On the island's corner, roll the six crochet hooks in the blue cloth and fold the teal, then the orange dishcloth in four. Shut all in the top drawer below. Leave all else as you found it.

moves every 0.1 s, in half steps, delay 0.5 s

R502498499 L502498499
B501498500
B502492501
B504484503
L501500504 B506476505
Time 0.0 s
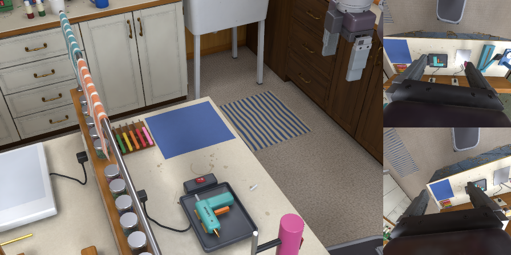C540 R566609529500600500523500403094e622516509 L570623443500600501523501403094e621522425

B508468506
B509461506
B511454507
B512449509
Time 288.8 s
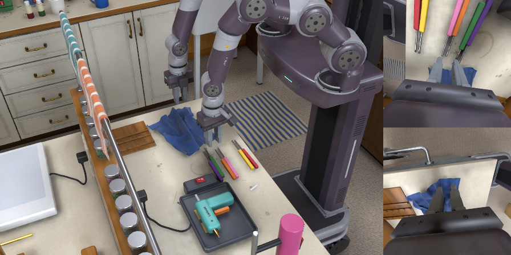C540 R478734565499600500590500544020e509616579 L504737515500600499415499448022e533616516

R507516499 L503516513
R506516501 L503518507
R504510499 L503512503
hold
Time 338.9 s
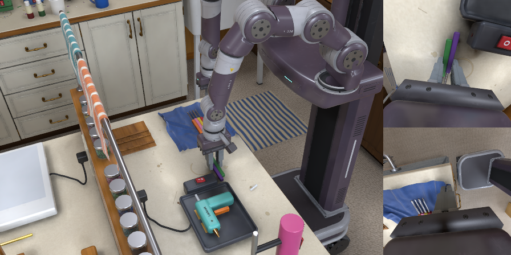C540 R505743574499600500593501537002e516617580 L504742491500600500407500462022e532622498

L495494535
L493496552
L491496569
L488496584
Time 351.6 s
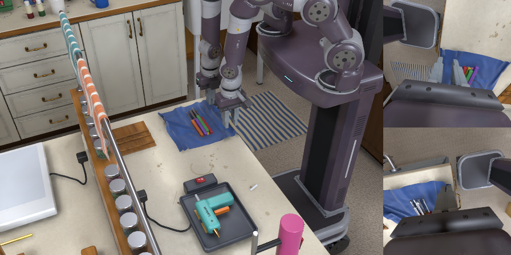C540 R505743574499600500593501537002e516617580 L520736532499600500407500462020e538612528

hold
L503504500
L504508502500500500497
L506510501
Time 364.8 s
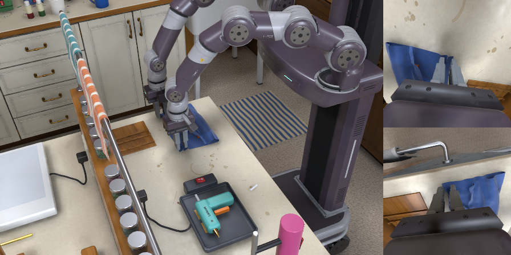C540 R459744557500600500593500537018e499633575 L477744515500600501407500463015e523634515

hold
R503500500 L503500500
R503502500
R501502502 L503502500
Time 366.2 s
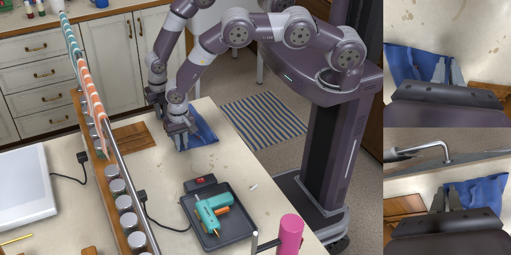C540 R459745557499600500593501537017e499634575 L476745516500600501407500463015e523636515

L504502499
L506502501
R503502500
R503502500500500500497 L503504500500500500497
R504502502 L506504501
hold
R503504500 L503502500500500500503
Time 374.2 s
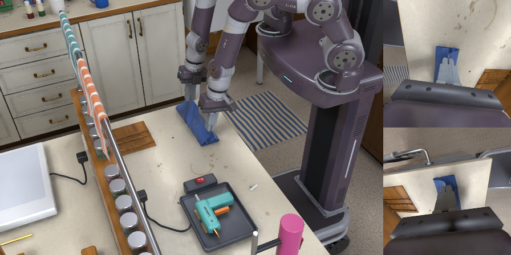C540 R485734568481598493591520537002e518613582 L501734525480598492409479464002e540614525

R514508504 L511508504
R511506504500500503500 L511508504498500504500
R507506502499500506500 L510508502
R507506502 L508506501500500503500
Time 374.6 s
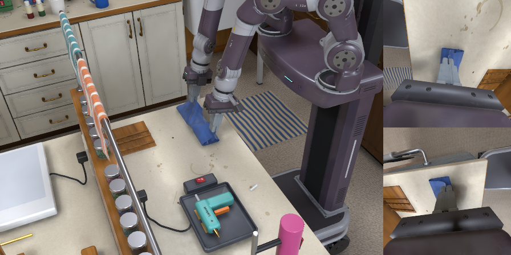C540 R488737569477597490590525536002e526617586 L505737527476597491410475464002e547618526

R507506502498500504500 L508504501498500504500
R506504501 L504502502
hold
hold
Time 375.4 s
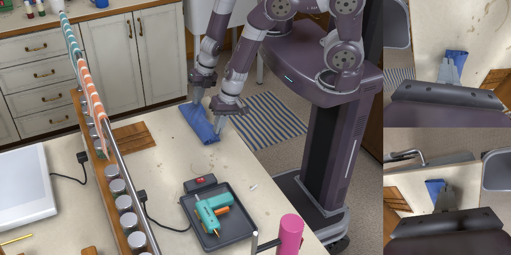C540 R491740570473596489589529536002e534623589 L508739528472595489411470465002e554623526

R506510501503500495500 L507510502504500492500
R506508501502500493500 L510508502504498492500
R506506501502500493500 L508506504504498492500
R506504501502500493510 L507504502502500493510
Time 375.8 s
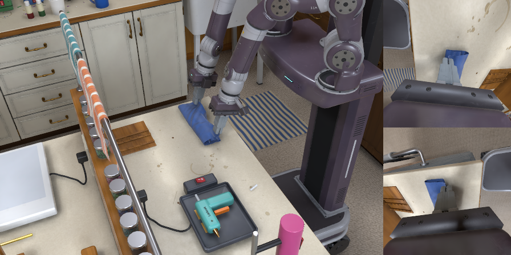C540 R491740570474596489589528536002e533622589 L508740528473596489411471465002e553623526

R504502502502500496506 L506502501502500496506
R504500502
R504498502500500500504 L504498502500500500506
L504498502
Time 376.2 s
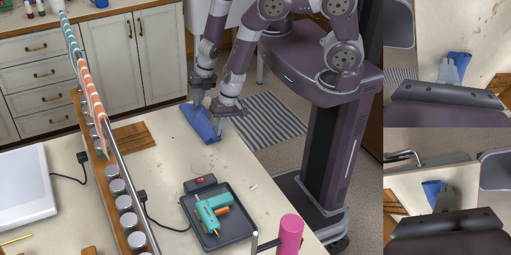C540 R492742570479597491590523537002e528622587 L509742529479597491410477463002e548622527

hold
R502498499501500502506 L502500499500500500506
hold
R504498499500500500500
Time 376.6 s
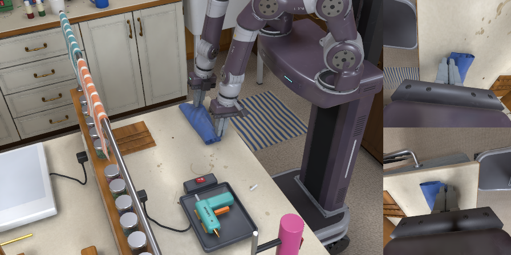C540 R493743571481598492591521537012e526622586 L510743529481598492409479463012e546622527

hold
hold
hold
hold
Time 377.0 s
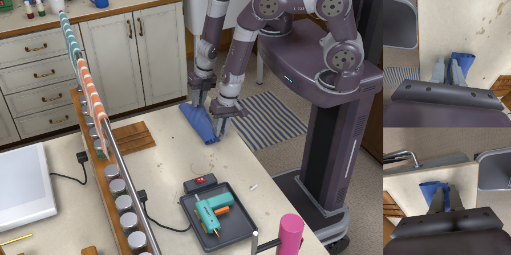C540 R493743571480598493591521537018e527622586 L510743529481598492409480463018e546622527

R504490502502500499500 L504490502502500499500
R506480501502500496500 L507480502502500496500
R506476501501500494500 L507476502503500495500
R507474502502500493503 L508476501503500495503
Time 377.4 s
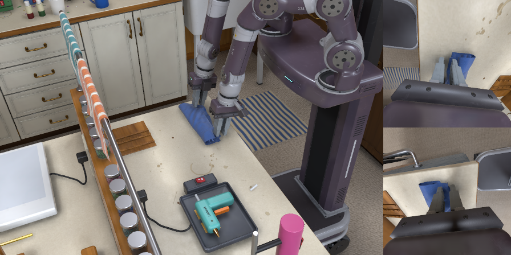C540 R493743571481598492591521537018e527622586 L510743529481598492409480463018e546622527

R508472504503500495500e477464490 L508474501503500495503e493484498
R509470505503500495500 L510470500502500496500
R509466508501500494500 L513464497502500496500
R507466512501500494500 L517464492501500494500
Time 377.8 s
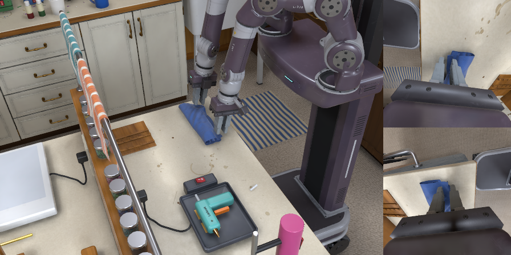C540 R493740571483598493591518537018e524618585 L511739529483598493409482463018e544618527

R503462520502500496500 L516462485501500494500
R501458527502500496503 L520460477502500496503
R502462524502500496500 L521464478502500496500
R502470522 L518470481
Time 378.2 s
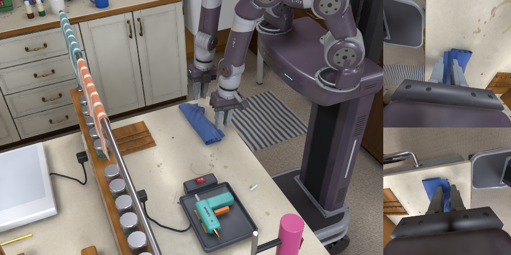C540 R495734572487599495592514537021e521612583 L512734529486599495408486463021e544613527

R501474520502500499500 L516476482500500497500
R502478519502500499500 L515478483
R503488510 L510486490
hold
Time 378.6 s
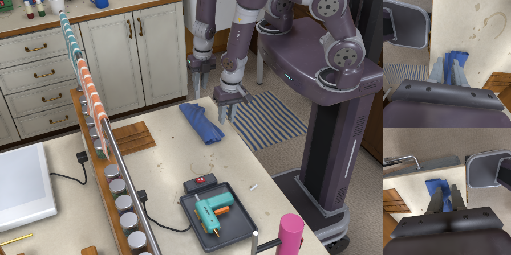C540 R495726576490599495592511537024e516602584 L516726526490599496408489463024e544604524

hold
hold
hold
hold
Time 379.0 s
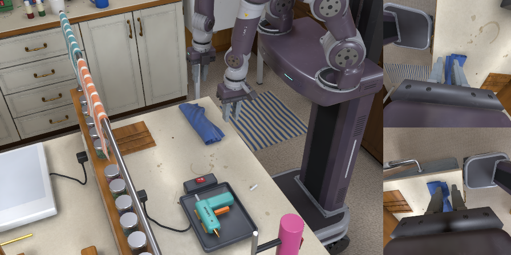C540 R495721580491600496592510537024e514596587 L519721522491600497408491463024e547598521

B500505500
B500518500
B500534500
L505498491503500500500 B500546500
B500550500
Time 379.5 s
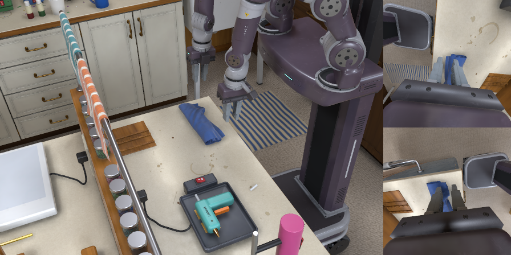C540 R495721580491600497592509537024e514596587 L519721522491600497408491463024e547598521

B500546500
B500533500
B500516500
R497500512
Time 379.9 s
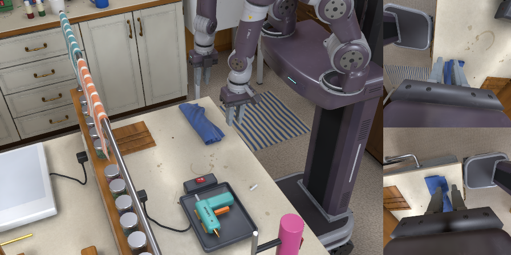C540 R498721572491600496592509537024e517596580 L522721514492600496408491463024e550598514

hold
hold
hold
hold
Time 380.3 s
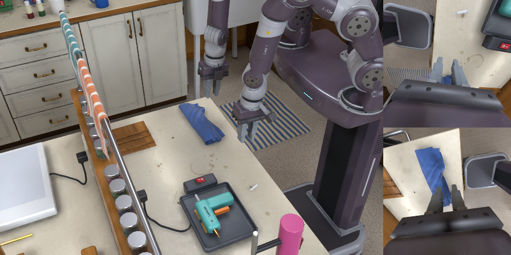C540 R505721554491600497592509538024e524596562 L529721495491600498408491462024e557598495

hold
hold
hold
R503496500 L503496500
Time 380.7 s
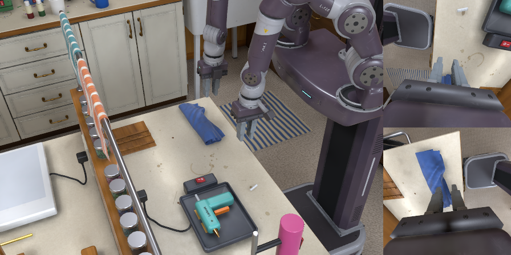C540 R505721556491600496592509537024e524596562 L528721497492600497408491463024e557598496

R503484500e500486500 L502484499e500486500
R503468500e499470498 L502468499e498470501
R502454499e500456500 L503454500e500456500
R502446499e504450499 L503446500e504450499
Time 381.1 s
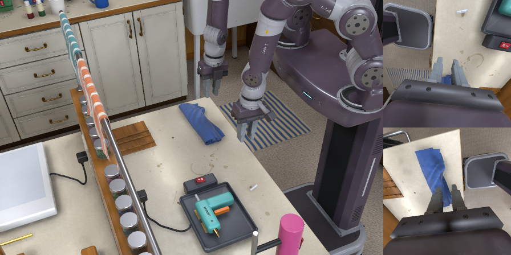C540 R505721555491600497592509537024e524596562 L528721497492600497408491463024e557598496

R503444500e506448501 L503446500e504448499
R503450500e503452500 L503452500e500454500
R500456500e499458498 L502456499e497458500
R500466500e492468499 L502466499e490466500
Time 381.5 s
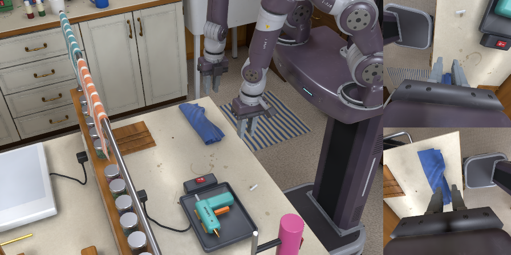C540 R505715555491600497592509537024e524590562 L528715497491600497408491463024e557592496

hold
hold
hold
hold
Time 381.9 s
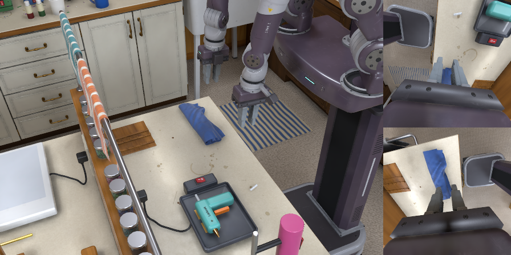C540 R505705555491600497592510537024e525581562 L529705497491600497408491463024e558584495

hold
R483474495498500510503 L480472498498500510503
R463450489494500518504 L459450494492500519504
R457440488492500522500 L455442492491500520500
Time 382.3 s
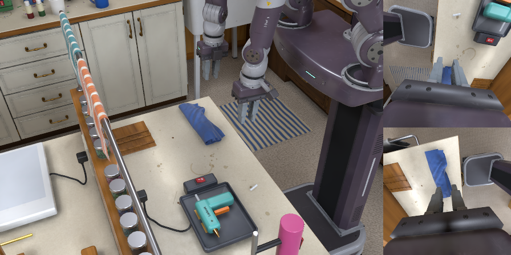C540 R505702555492600497592509537024e523577562 L528702497492600497408491463024e557580496

R457440488492500522500 L454442494491500520500
R453442486490500523500 L449442494490500523500
R453446486491500520504 L451446496490500523504
R454446488492500522500 L452446495492500522500
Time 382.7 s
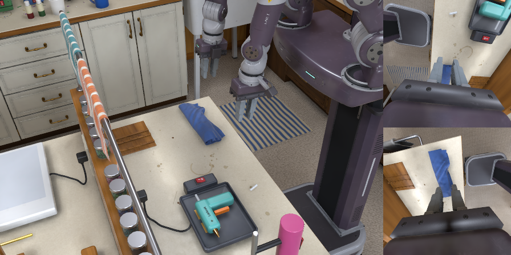C540 R501697554485599494591516537028e528574564 L524697496485599495408484463028e561577496

R454444488492500522500 L452446495491500520500
R456446487492500522500 L452448495489500522500
R456450487492500522500 L453450496490500523500
R456450487490500523500 L453452496490500523500
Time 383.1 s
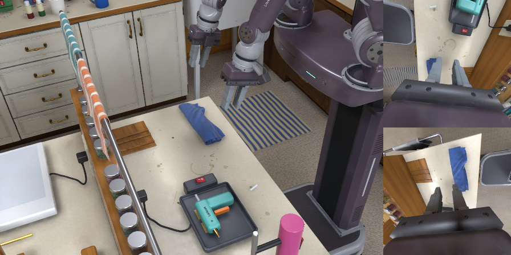C540 R491685552470595488588533535032e535568567 L513685495469594488412467465032e570574496

R456450487492500525503 L452452498490500523503
R458452485492500525500 L452452498492500525500
R458452485490500523500 L452452498492500525500
R458452485489500524500 L452452498490500526500
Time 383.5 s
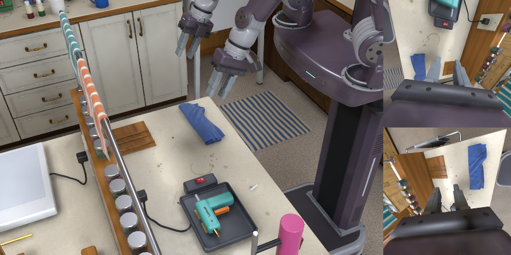C540 R482676549457589483582546533032e540565569 L504676494457589483418454467032e574573496

R458454485490500526500 L453454499489500524500
R459456487492500525500 L453456499490500523500
R460456486490500523500 L452456500490500523500
R459456484490500523500 L452456500492500525500
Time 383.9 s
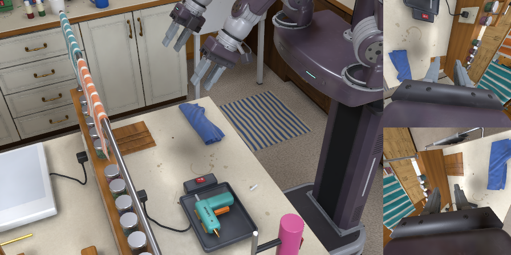C540 R471664545441577476571564529035e544564570 L492664494441577476429436471035e578575496

R460458486492500525500 L454458501490502526500
R460458486490500526500 L454460501490502526500
R460460486489500524500 L454460501490500523500
R460462486490500523500 L453462502490500523500
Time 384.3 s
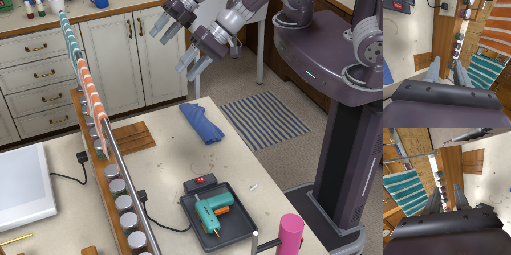C540 R461655542429564471559577524035e544564570 L481655493429564471441423476035e577579497

R463466486492500522500 L456466502490500523500
R480478491494500515500 L476478502494500515500
R496490495
hold
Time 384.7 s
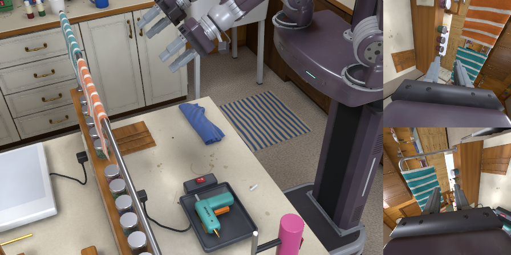C540 R452646539419548467544588518035e541565569 L470646493419548467455412482035e575583498

hold
hold
hold
L500500497
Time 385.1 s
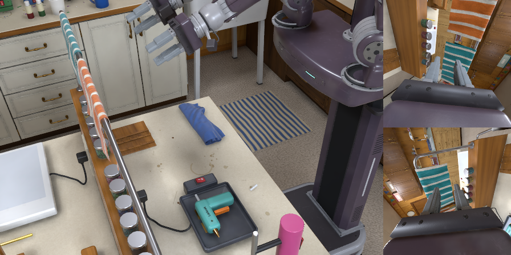C540 R446642537414538465535593514035e538567569 L464642494414538465465407486035e573587499

R500498497
L502498499
hold
hold
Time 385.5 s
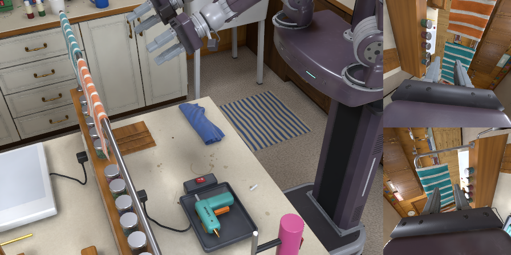C540 R447642537414537465535593514035e538567569 L464642494414537465465407486035e573587499

hold
R485488494498500507500 L485488494498500507500
R469478487496500514500 L467478488496500514500
R461476483494500515500 L460476486493500516500
R459474484493500516500 L460474486493500516500
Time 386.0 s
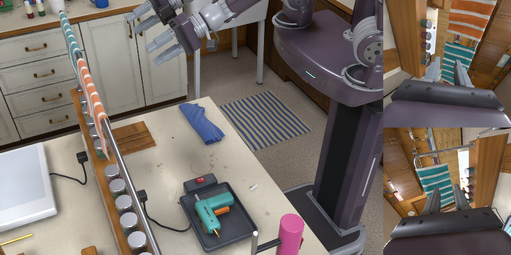C540 R446642537414537465535593514035e538567568 L464642494414538465465407486035e572587499

R462472484494500518500 L462474487494500518500
R465472485494500518500 L462472487494500518500
R465472485494500518500 L462474487494502518500
R462472484493500516500 L462474487493502516500
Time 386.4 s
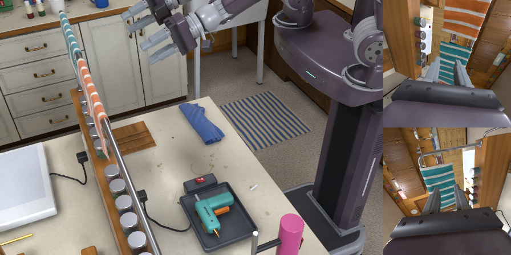C540 R440639534412530464528595511035e534569567 L458639492412530464472405489035e569590499

R462474484493500516500 L462474487494500515500
R463472486494502518500 L460472486495500517500
R465472485495502517500 L463472486494500518500
R467474485494500515500 L467476488493500516500
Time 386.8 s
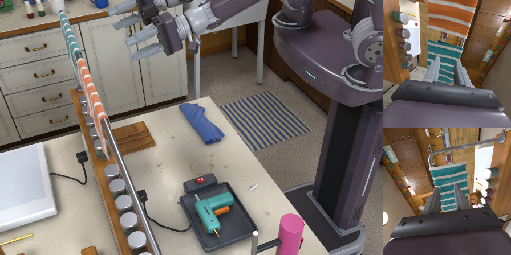C540 R432633531409517463516599507035e529573565 L449633489409517463484401493035e564595498

R481482492 L481484492496500511500
R496492498498500504500 L495492497
hold
hold
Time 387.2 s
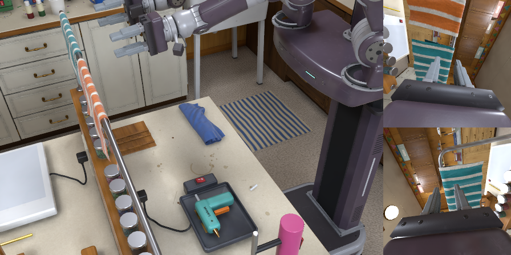C540 R423628528407505463504600502035e524577563 L440628486407505462496400498035e557601498

hold
hold
R499500498 L499500498
R494498499 L496498498
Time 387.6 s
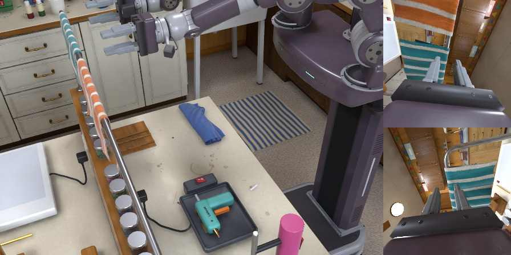C540 R420626527407500463500600500035e522579563 L436626485407500462500400500035e555603497

R493498501 L495496497
R493500501 L493496498
R493500501 L493500498
R492498499 L493500498
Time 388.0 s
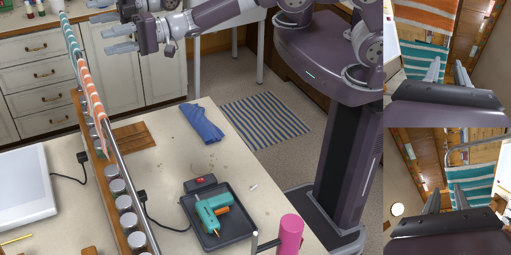C540 R420626527407500463500600500035e522579563 L436626485407500462500400500035e555603497

R492498499 L493498498
R492498499500500500497 L493496498500502500497
R493500501500500500497 L493498498
R494500499 L493498498
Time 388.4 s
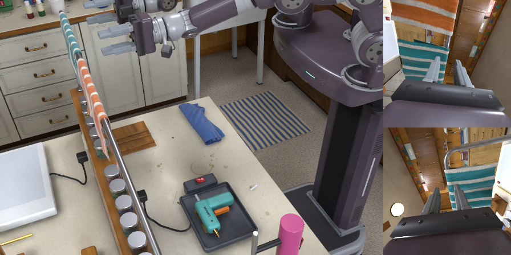C540 R417627527407500463500600500035e520580563 L434626485407500462500400500035e553605497

R493498498 L493498498
R492498499 L493498498
R492500499 L493498498
R492498499 L493496498
